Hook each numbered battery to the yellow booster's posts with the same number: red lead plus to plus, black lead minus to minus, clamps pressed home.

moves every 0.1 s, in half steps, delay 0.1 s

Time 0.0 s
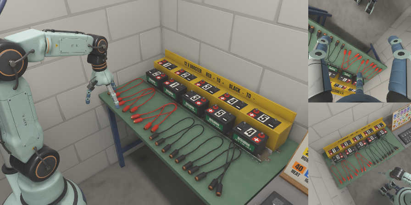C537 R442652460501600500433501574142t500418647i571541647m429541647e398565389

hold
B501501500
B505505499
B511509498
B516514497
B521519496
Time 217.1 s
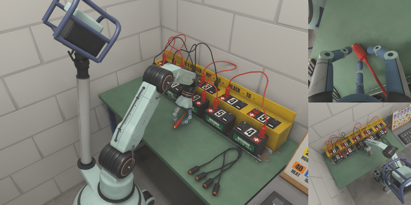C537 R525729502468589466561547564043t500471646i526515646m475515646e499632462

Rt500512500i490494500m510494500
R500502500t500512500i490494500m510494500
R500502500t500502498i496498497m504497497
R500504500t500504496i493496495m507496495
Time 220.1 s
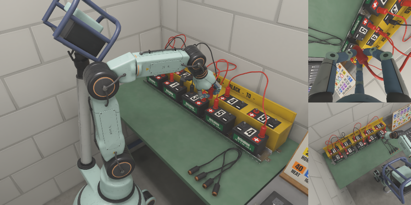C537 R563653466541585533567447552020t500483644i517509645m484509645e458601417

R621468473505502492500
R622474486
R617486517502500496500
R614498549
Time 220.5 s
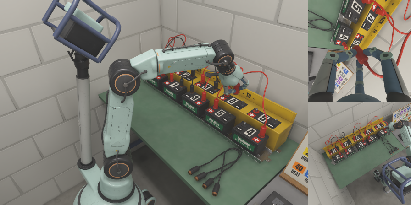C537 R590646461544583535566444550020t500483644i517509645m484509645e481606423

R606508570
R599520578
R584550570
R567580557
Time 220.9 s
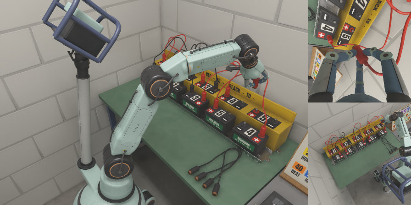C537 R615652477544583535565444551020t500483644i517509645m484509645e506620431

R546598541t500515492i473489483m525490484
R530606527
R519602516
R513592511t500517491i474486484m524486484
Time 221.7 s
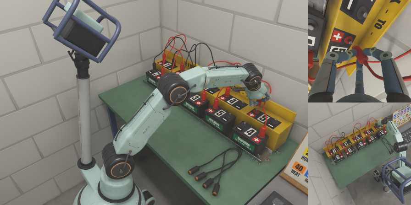C537 R624686485545582535565443550020t500483644i517508645m484509645e513627435

R500500500500502500500
hold
hold
R500500500498500504500
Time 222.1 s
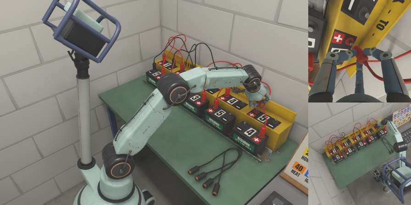C537 R624686485546582535565442550020t500483644i517508645m484509645e513627435

R500504498497500508500
R502510498497500510500
R502514498495500508500
R500516500
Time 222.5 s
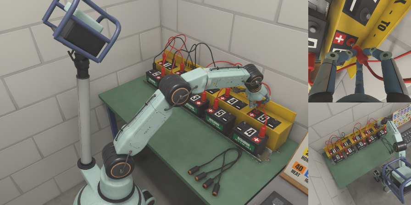C537 R624688484541585532568448551020t500483644i517508645m484509645e516630436

R500514500500500502500
R500512500
R500512500
R500508500
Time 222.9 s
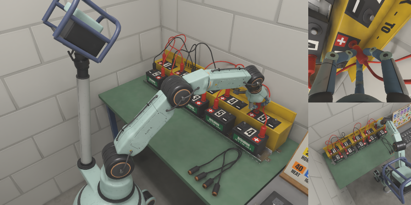C537 R624690484540586532569449551020t500483644i517508645m484509645e517631436

hold
hold
R500506500
R498508500
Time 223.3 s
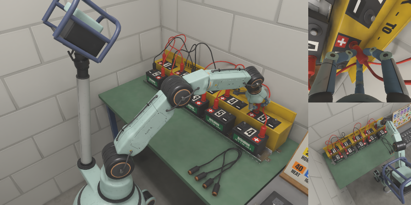C537 R624691484540586532569448551020t500484644i517508645m484509645e517631436

hold
hold
hold
hold
R500512500
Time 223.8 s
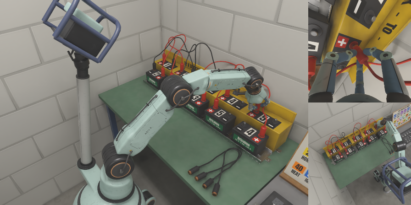C537 R624691484541585532568448551020t500484644i517509645m485509645e516630436

R500520500
R500526500
R502528500
R500532500500500502500
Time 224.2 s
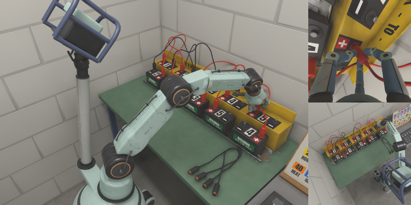C537 R624693484541585533568447551019t500485644i517510645m485510645e516630436

R502536502
R502534502
hold
hold
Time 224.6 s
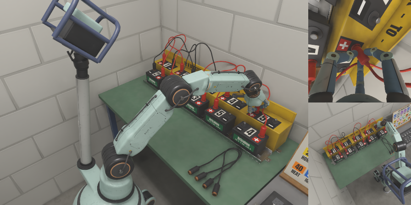C537 R624695484542585533568447551019t500487643i518510645m485511644e516630436

hold
hold
R502512502500500502500t500513493i475485484m522484485
R500500502500500500500t500506497i483490491m514489492
R500494500t500495501i496498498m501497499
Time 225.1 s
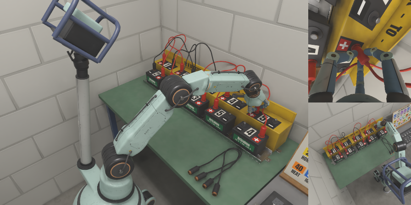C537 R624694484542585533568447551019t500486643i518510645m485511644e516630436

R498490500t500490503i504503501m494502502
R498476500t500490503i504504501m493503502
R498458498t500492502i504504501m494503502
R493440493t500497501i502502501m495502502
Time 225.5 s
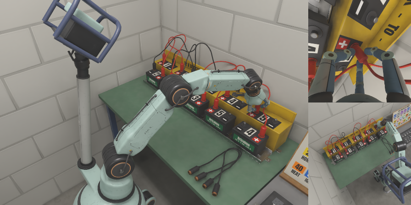C537 R623690484542585533568447551032t500476646i521512646m479512646e515629435

R483424488498500498500m497501501
R464410474t500501500
R446402459m500500499
R431410447498500502500m501499499
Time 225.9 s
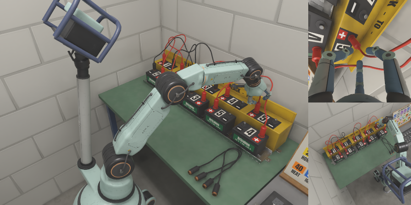C537 R618673480543584533567446551037t500474647i523513647m476514647e506620432

R421420442498500504500
R414432437495500506500m501499500
R412450431493500507500
R419490424489498515500
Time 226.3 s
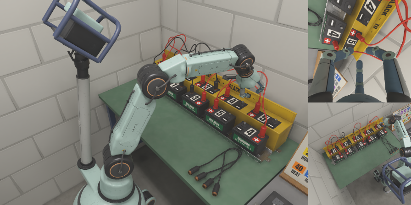C537 R600656467541586531568449552036t500475647i523513647m477513647e488609425

R431534419484494523500t500496500i503502500m497502500
R453572423479490528500
R467596428475486530500
R472604431471484531500
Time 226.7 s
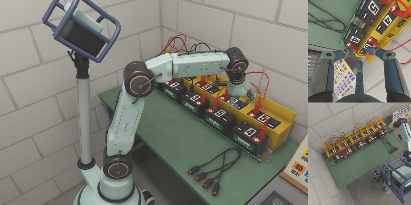C537 R586665450525595521572467561042t500471647i525515647m475514647e485607423

R472600431469484531500
R468592431469482529500
R465584430469482529500
R463582430467484529500
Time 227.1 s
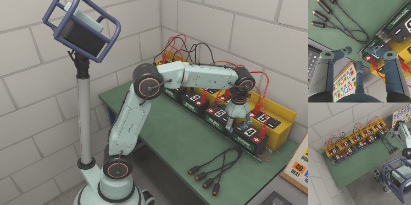C537 R578687433501600501567499574043t500471647i525515647m474515647e493611423

R464580432467482527500
R462580434465480525500
R462578434463480525500
R462574434462480522500
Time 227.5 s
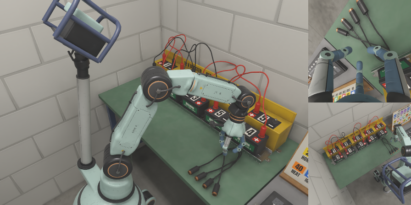C537 R569704418483595475553530579043t500471647i525515647m474515647e500615425

R464568438464480521500
R472554453470484515500
R481538468477488510500
R490518483487494505500
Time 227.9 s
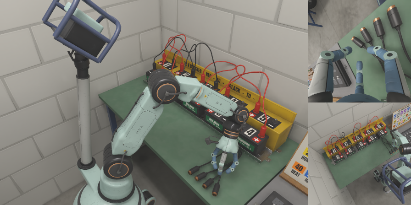C537 R562717405475583450537556574043t500471647i525515647m474515647e505619427

hold
hold
hold
hold
R500504484498500502500
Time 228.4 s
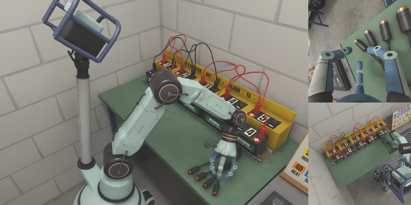C537 R561719403475581447535559573043t500471647i525515647m474515647e506619427

R499510468494500503500
R500524460492502503500
R501536464492502503500
R502538478
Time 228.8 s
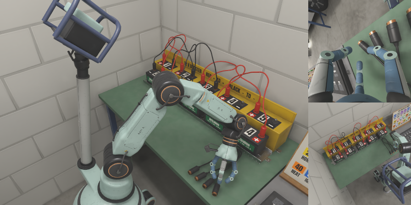C537 R561722397472578444534563570043t500471647i525515647m474515647e510622426

R503532492
R507522495
R513518495
R511518495i500502500
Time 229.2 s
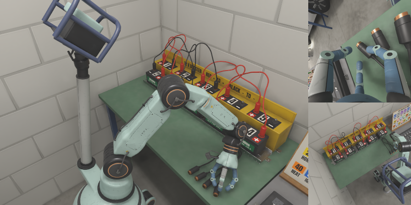C537 R562729394472577443533564569043t500471647i526514647m474515647e514625426

R506518497
R502518498
R500518500t500506500i495497500m505497500
R500514502t500512500i490494500m510495500
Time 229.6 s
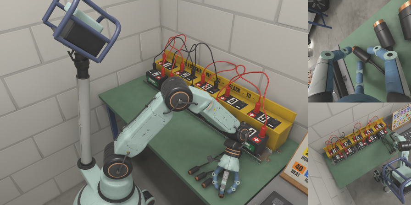C537 R563732394472577443534564569041t500471647i525513646m475513646e516627426

R498510500t500512500i490496501m511497501
R498508500t500500499i492499501m511497501
Rt500507497i494499498m504499498
R498510498t500509496i493499496m504499496
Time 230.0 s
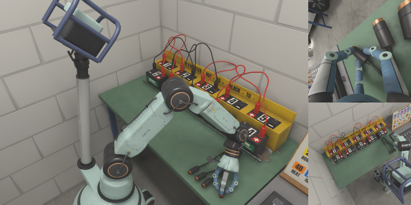C537 R563733394472577442534564569027t500475648i519507647m483507648e516627426

R496510498t500512496m505500496
Ri492499497m507499497
Ri493498497m507498497
hold
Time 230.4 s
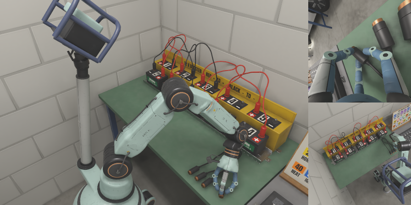C537 R563733394472576442533565569026t500476647i518507646m482507645e516627426

Rt500511496i492497497m508497497
Rt500512496i491496496m509497496
Rt500513495i490495495m510496495
R500504500t500514495i489495495m511495495
R502488504504500498500t500515494i488494494m512495494
R503466508508500497500i487493493m513494493
R505434515515500493500i486492492m514492492
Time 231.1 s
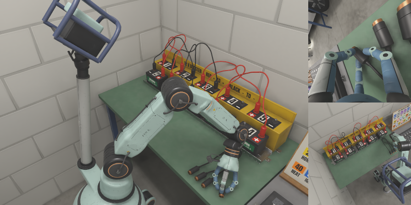C537 R564728395473579445534561571023t500480646i518508645m482508645e514625426

R508412521519502492500t500512495i484491491m515491491
R507402527519502490500i483491491m516490491
R509402529519504490500t500514494i482491490m517490490
R507400531519506492500t500514493i482490489m518490489
